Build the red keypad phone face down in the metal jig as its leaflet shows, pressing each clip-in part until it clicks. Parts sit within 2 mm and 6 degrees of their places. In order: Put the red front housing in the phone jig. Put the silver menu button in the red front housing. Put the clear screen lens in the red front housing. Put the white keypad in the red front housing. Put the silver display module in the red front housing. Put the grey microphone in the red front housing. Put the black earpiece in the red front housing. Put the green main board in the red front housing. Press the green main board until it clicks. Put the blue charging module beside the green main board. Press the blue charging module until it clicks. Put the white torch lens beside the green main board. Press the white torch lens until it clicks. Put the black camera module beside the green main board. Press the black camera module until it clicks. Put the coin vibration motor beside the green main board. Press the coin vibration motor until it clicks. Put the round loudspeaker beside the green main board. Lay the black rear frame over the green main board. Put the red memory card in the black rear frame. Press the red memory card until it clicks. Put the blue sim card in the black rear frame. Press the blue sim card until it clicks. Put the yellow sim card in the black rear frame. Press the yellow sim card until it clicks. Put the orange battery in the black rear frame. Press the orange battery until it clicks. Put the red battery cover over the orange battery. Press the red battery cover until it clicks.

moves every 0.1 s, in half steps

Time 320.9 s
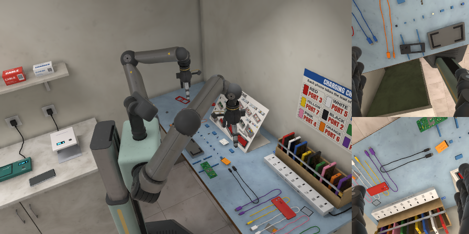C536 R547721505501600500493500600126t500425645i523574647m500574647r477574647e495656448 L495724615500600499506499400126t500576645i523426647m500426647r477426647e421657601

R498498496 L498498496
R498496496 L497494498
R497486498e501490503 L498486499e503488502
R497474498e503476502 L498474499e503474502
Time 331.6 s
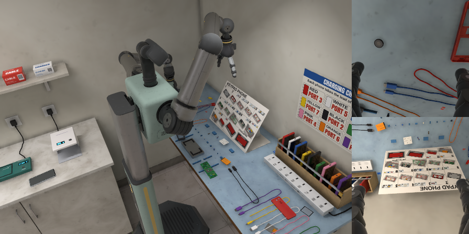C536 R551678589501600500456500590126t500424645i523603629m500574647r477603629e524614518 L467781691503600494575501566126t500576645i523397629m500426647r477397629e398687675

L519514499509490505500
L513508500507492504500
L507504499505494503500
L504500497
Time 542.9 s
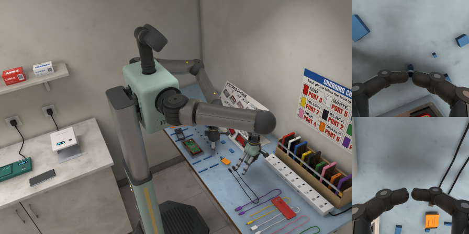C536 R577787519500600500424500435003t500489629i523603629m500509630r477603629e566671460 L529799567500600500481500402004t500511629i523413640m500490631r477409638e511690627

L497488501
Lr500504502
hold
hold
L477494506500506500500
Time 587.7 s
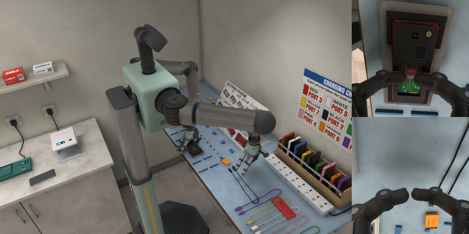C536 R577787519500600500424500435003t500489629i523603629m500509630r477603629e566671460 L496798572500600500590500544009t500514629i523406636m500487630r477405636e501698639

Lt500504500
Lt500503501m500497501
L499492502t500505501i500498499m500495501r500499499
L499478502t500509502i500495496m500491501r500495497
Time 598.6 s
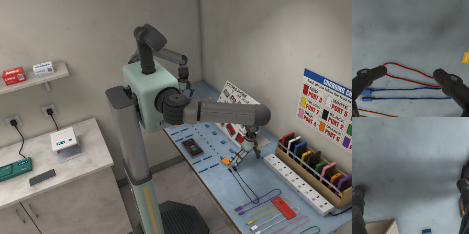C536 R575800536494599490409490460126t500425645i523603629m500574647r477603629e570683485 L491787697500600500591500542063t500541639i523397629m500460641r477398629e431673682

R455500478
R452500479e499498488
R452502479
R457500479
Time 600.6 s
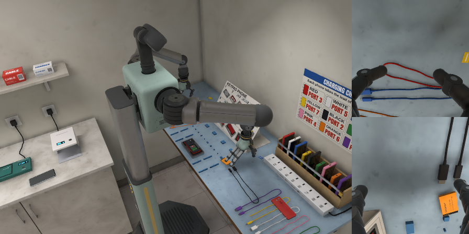C536 R571794535495600492411492455122t500429646i523603629m500569647r477603629e570679480 L491787697500600500591500542063t500541639i523397629m500460641r477398629e431672682

R591506533510482494500t500511500m500490500
R597510534512480495500t500510500m500490500e503500533
R591514533512482495500t500508500m500489500e502502539
R574518526510486494500t500506499m500489499
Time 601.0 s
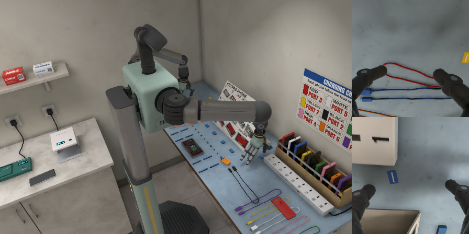C536 R592797543500600499418499442098t500440646i523603629m500556647r477603629e571679487 L491787697500600500591500542063t500541639i523397629m500460641r477398629e431673682

R548520517507490495500t500505499m500489500
R521514507504494497500t500506499m500489499
R507504499t500507499m500489494
Rt500508500m500488490
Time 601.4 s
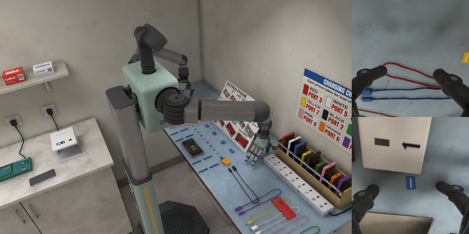C536 R597800545501600501420501439077t500447645i523603629m500541644r477603629e570681491 L491787697500600500591500542063t500541639i523397629m500460641r477398629e431673682

Rt500509500m500489486
Rt500509497m500490489
Rt500509494m500490494
Rt500509491m500490498
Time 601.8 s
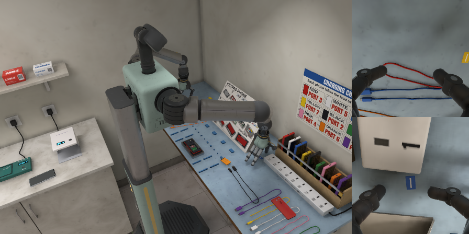C536 R597800545501600501420501439054t500457642i523603629m500529631r477603629e570681490 L491787697500600500591500542063t500541639i523397629m500460641r477398629e431673682

Rt500509488m500490499
Rt500510488
Rt500510492m500494499
Rt500508496m500495500
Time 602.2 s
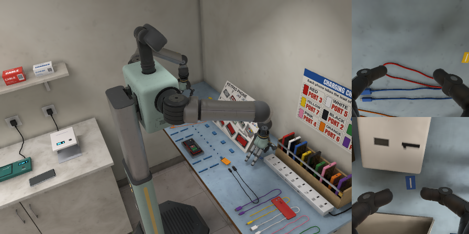C536 R597800545501600501420501439033t500469629i523603629m500520630r477603629e570681490 L491787697500600500591500542063t500541639i523397629m500460641r477398629e431673682

Rt500507500
Rt500506501
R499504497t500507501
R496520498
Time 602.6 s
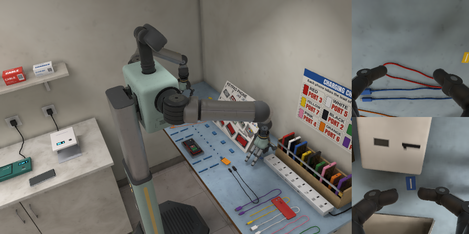C536 R597801545501600501420501439023t500476629i523603629m500517631r477603629e570682490 L491787697500600500591500542063t500541639i523397629m500460641r477398629e431673682

R496532498t500505500
R497530496t500504500
R497520496t500500499m500498499
R499508497t500502498i500498502m500494498r500497502
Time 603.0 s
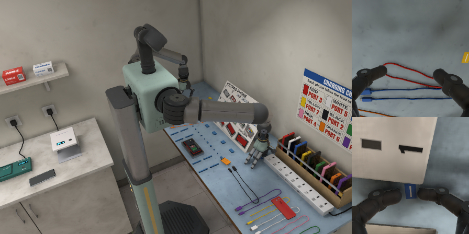C536 R597806545501600501420501439019t500480629i523603629m500516630r477603629e569685492 L491787697500600500591500542063t500541639i523397629m500460641r477398629e431673682

R497506496t500504498i500495505m500491496r500494505
Rt500505498i500494505m500491496r500494505
Rt500501501i500497502m500504502r500498502
Rt500500502i500502498r500501499
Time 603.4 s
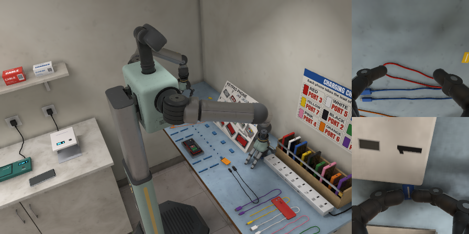C536 R597806545500600500420500439010t500483627i523602630m500511628r477601630e569686493 L491787697500600500591500542063t500541639i523397629m500460641r477398629e431673682

Ri500502498r500502498
R499504497t500498503m500505502r500502498
Rr500501499
Ri500500501m500505502
Rt500496503
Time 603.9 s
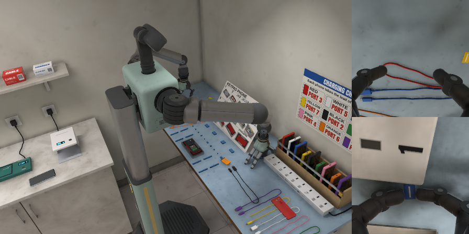C536 R597806545501600501420501439013t500484628i523604628m500514629r477603629e569686493 L491787697500600500591500542063t500541639i523397629m500460641r477398629e431673682

Rm500505503
Rt500501502m500500502
Rt500504501m500497501
hold
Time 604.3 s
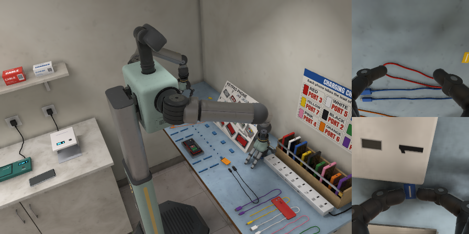C536 R597806545501600501420502440012t500485628i523603629m500514630r477603629e569686493 L491787697500600500591500542063t500541639i523397629m500460641r477398629e431673682

Rt500504501m500496501
Rt500503501m500496501
Rt500499500i500499501m500498500r500498502
Rt500500499i500497502m500498499r500496503
Ri500496503r500495504
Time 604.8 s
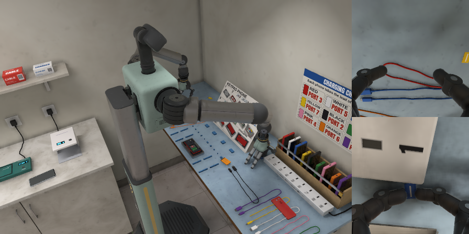C536 R597806545501600501420501439009t500486628i523602630m500513630r477602630e569686493 L491787697500600500591500542063t500541639i523397629m500460641r477398629e431673682

Rt500502499i500495504m500497499r500495505
Rt500502500i500494505r500496504
R497502496i500494505r500494505
R497496496
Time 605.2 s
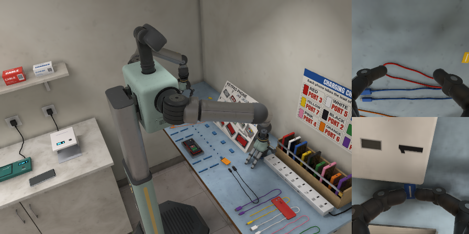C536 R597806545500600500420501439009t500486628i523600631m500513630r477600632e569686493 L491787697500600500591500542063t500541639i523397629m500460641r477398629e431673682

R497488496i500494505
R499478497t500502499i500494505r500495504
R499476497i500495504r500495504
R499484497i500498501
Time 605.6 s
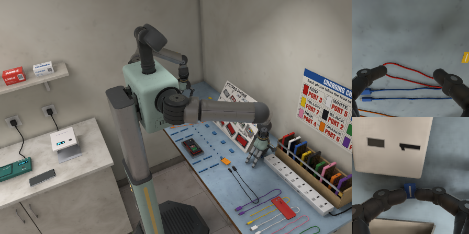C536 R597802545501600501420501439009t500486629i523594636m500513630r477594636e570683491 L491787697500600500591500542063t500541639i523397629m500460641r477398629e431673682

Rr500498501
hold
Ri500498501
Rr500499500
hold
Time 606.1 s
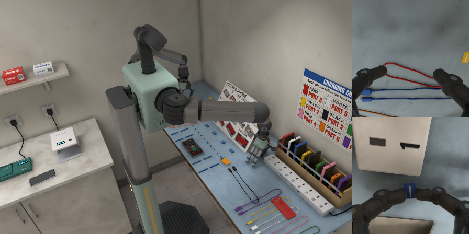C536 R597802545501600501420501439009t500486629i523591638m500513630r477591638e570683491 L491787697500600500591500542063t500541639i523397629m500460641r477398629e431673682

R491494495
R473486488500502500500
R451478478500504500500
R425478467500504500500
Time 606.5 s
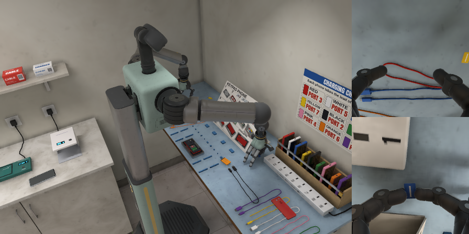C536 R593800543501600501420501440009t500486629i523591638m500513630r477590638e570681486 L491787697500600500591500542063t500541639i523397629m500460641r477398629e431673682

R405482461500504500500
R395486462500504500500e496492452
R388488467499506502500e496498466
R384490474499506502500e497502480
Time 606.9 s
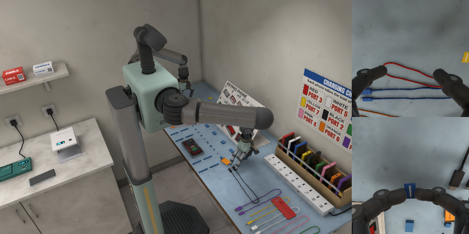C536 R572796536502600501418502443009t500486629i523591638m500513630r477590638e569679475 L491787697500600500591500542063t500541639i523397629m500460641r477398629e431673682

R384492483499506502500
R387492494499506502500
R385492507499506502500
R390494523500506500500
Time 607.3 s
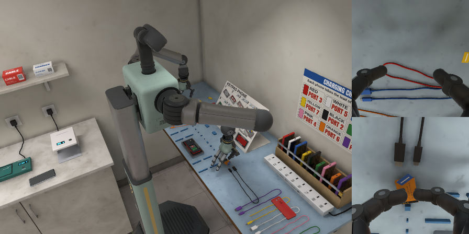C536 R546794534501600500415501447007t500487628i523591638m500511629r477590638e569683477 L491787697500600500591500542063t500541639i523397629m500460641r477398629e431673682

R394498536500506500500m500499500
R398498550499506502500t500501501i500512491m500500502r500512491e494530608
R403498559499506502500t500504501m500497502e485528621
R410500567m500496501
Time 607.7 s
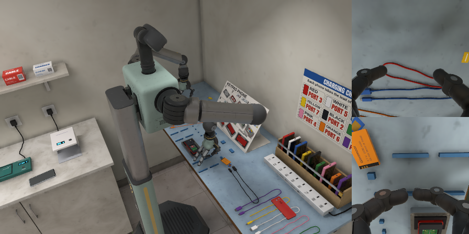C536 R521794545500600500412501452004t500488629i523599632m500510631r477598632e568689499 L491787697500600500591500542063t500541639i523397629m500460641r477398629e431673682

R414502572500504500500t500504500m500495500
R421502571500506500500t500504500m500495500
R426504570500506500500t500501499i500499501m500497498r500499501e454506611
R446510555500504500500t500502499i500495504m500496498r500497503e460490592
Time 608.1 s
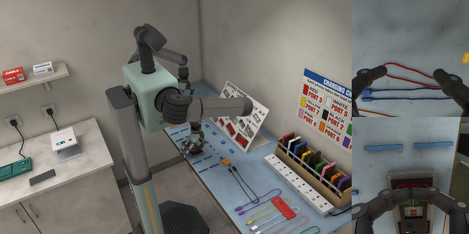C536 R503795562500600500411500455000t500492629i523602629m500506631r477602629e559694525 L491787697500600500591500542063t500541639i523397629m500460641r477398629e431672682

R463510539500502500500i500494505r500496504
R482506517i500494505r500495504
Rt500502499i500494505r500494505
hold
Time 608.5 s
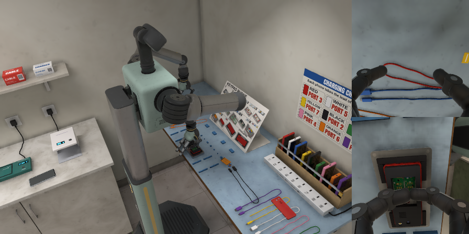C536 R498796568500600500410500456000t500492629i523596635m500506631r477597634e555695533 L491787697500600500591500542063t500541639i523397629m500460641r477398629e431672682

Ri500497502r500495504
R498498499i500500499r500497502
Ri500501499r500499501
Ri500498501
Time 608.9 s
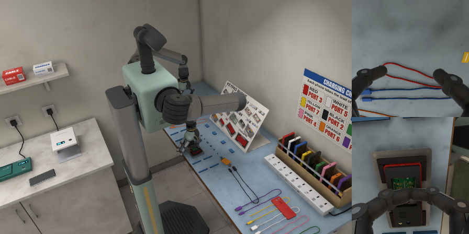C536 R498796568500600500410500456000t500492629i523593636m500506631r477593637e555695533 L491787697500600500591500542063t500541639i523397629m500460641r477398629e431672682

Rr500499500
R504486488t500498500i500499501m500501499r500501499
R511466479t500496500i500505496m500504500r500505496
R522464467499500502500t500497500i500510492r500510492
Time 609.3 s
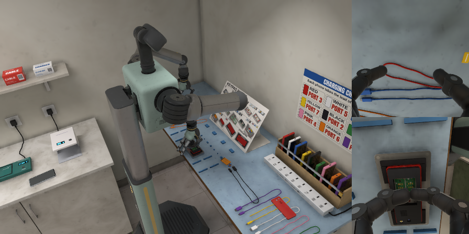C536 R499793566500600500410500456000t500490629i523593637m500507631r477594636e557692531 L491787697500600500591500542063t500541639i523397629m500460641r477398629e431672682

R534478453498500504500t500494500i500510492m500507500
R545490445498500504500t500492500m500509500
R548496444498500504500t500489500m500511500r500503498
R548498444497502505500t500488501m500512500
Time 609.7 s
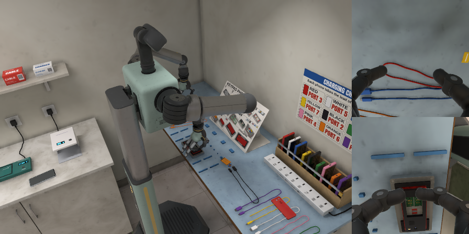C536 R508790555498600499410497456015t500483629i523603629m500516631r477602630e564688517 L491787697500600500591500542063t500541639i523397629m500460641r477398629e431672682

R548500444t500487501m500512500e529478420
R547500446498500504500t500487501m500512500
R548498444498500504500t500487504m500512504
R548500444499500506500t500487508m500512509r500502498
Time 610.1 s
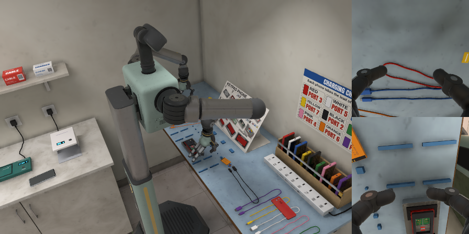C536 R518790545495600497410494456039t500471630i523603629m500528631r477601631e569684499 L491787697500600500591500542063t500541639i523397629m500460641r477398629e431672682

R551500443t500488511m500512512
R547502446498500504500t500489512m500511512
R537506452498500504500t500489509m500511508
R528510461t500489505m500511504
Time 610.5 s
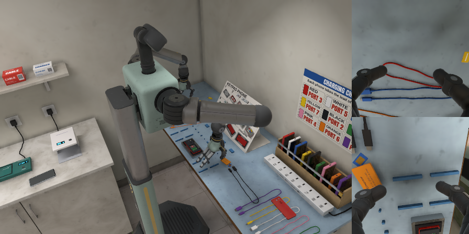C536 R529791532491600496410490457073t500455643i523603629m500545646r477601631e570681481 L491787697500600500591500542063t500541639i523397629m500460641r477398629e431673682

R519510469t500489502m500511501
R512512473t500488500m500511500
R511514476t500487500m500511500e497498485
R507510483t500487499m500512500e498498490
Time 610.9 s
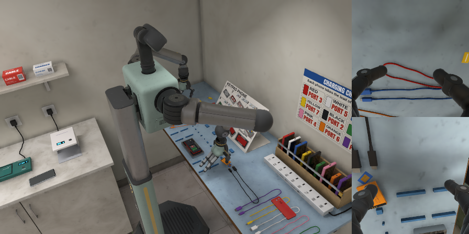C536 R533794526491599496410490457100t500441646i523603629m500558647r477601631e569681474 L491787697500600500591500542063t500541639i523397629m500460641r477398629e431673682

R502502492t500489500m500512500
Rt500489500m500512500
Rt500493501
Rt500494500
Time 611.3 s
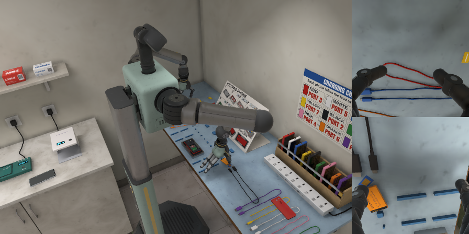C536 R533794525491600496410490457126t500428646i523603629m500573647r477601631e569681473 L491787697500600500591500542063t500541639i523397629m500460641r477398629e431673682

Rt500496499
R499500497
hold
hold
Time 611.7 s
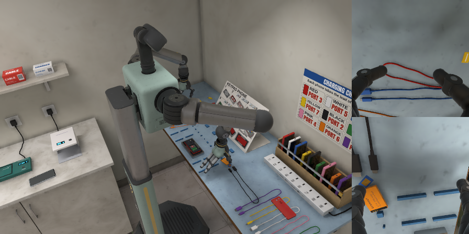C536 R533794525491600496410490457126t500425645i523603629m500574647r477601631e569681473 L491787697500600500591500542063t500541639i523397629m500460641r477398629e431673682

R498506495
R500512491
R501514494
R500514496
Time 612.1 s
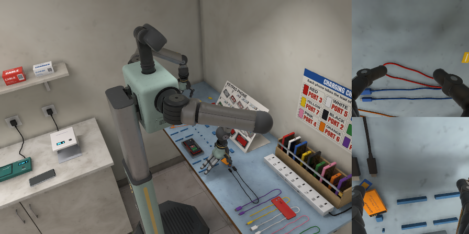C536 R533796524491600496410490457126t500424645i523603629m500574647r477601631e569683473 L491787697500600500591500542063t500541639i523397629m500460641r477398629e431673682

R499512497
R498510499
R498512499
R499512497
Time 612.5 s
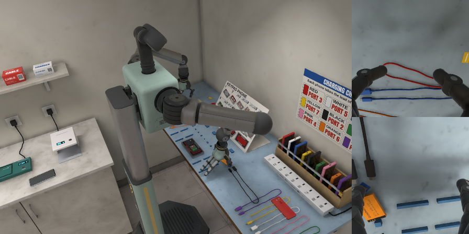C536 R533799524491599496410490457126t500424645i523603629m500574647r477601631e568685473 L491787697500600500591500542063t500541639i523397629m500460641r477398629e431673682

hold
R499500497500500500500
hold
hold
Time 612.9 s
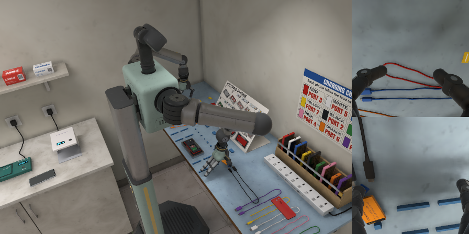C536 R533800524491600496410490457126t500424645i523603629m500574647r477601631e568685474 L491787697500600500591500542063t500541639i523397629m500460641r477398629e431673682

R499502497
R499504497
hold
Rt500501501
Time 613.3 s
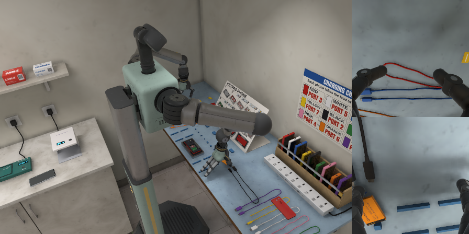C536 R533800524491600496410490457126t500424644i523603629m500574647r477601631e568685474 L491787697500600500591500542063t500541639i523397629m500460641r477398629e431673682

hold
hold
R499502497
hold
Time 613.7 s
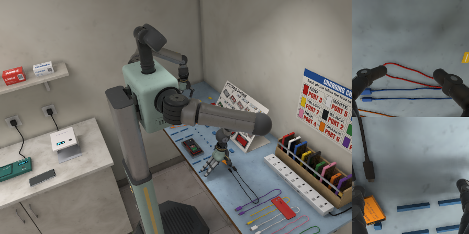C536 R533800524491600496410491457126t500424645i523603629m500574647r477601631e568685474 L491787697500600500591500542063t500541639i523397629m500460641r477398629e431673682

hold
hold
R501502498
R504502502t500501500
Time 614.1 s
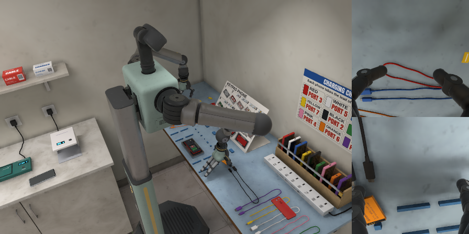C536 R534800524492600496410491457126t500424645i523603629m500574647r477601631e568685474 L491787697500600500591500542063t500541639i523397629m500460641r477398629e431673682

R507502504
R511502506
R512502507
R513502505
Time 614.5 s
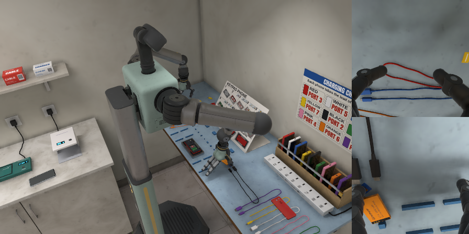C536 R536800526492600496410491457126t500424645i523603629m500574647r477601631e568685474 L491787697500600500591500542063t500541639i523397629m500460641r477398629e431673682

R516504504499498502500
R518502500498492504500
R525502495498480504500
R531504489499468502500
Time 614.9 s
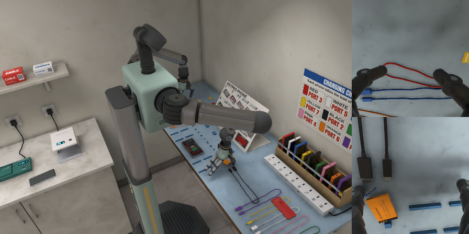C536 R540800526492600495414490450126t500425645i523603629m500574647r477601631e569684475 L491787697500600500591500542063t500541639i523397629m500460641r477398629e431673682

R533504486499462502500e499500488
R536504483499462502500e498502487
R538504484499462502500
R537504486499464502500
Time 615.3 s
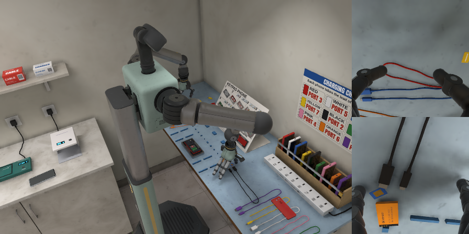C536 R546800524494600493429491430126t500425645i523603629m500574647r477601631e568683473 L491787697500600500591500542063t500541639i523397629m500460641r477398629e431672682

R537502486499464502500t500499500
R537502486499466502500e500496496
R537502486497468501500e498508492
R533502486497472501500
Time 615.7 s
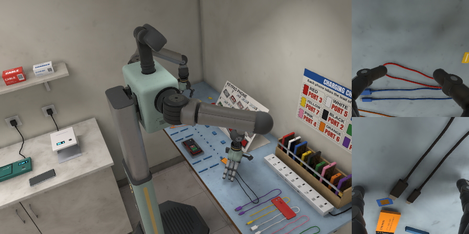C536 R555800521496600492453491412126t500424645i523603629m500574647r477601631e568682470 L491787697500600500591500542063t500541639i523397629m500460641r477398629e431673682

R525502486497478501500
R521502491499482502500
R515504492500488500500t500502501
R508502493498494499500
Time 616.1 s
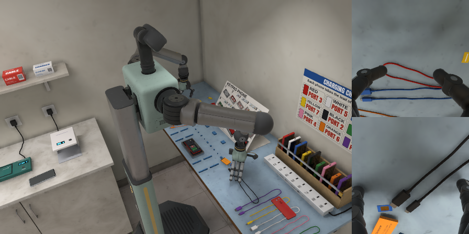C536 R560801520497600491466491406126t500423645i523603629m500574647r477601630e568681469 L491787697500600500591500542063t500541639i523397629m500460641r477398629e431673682

R503502495
Rt500503501
hold
hold
R493490492t500503501
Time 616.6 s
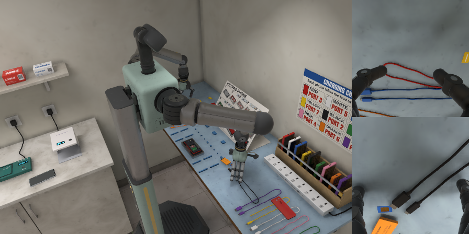C536 R560801520497600491467491406126t500423645i523603629m500574647r477601630e568681470 L491787697500600500591500542063t500541639i523397629m500460641r477398629e431673682

R484478492
R469480490t500501501
R455488487t500499500
R448496483
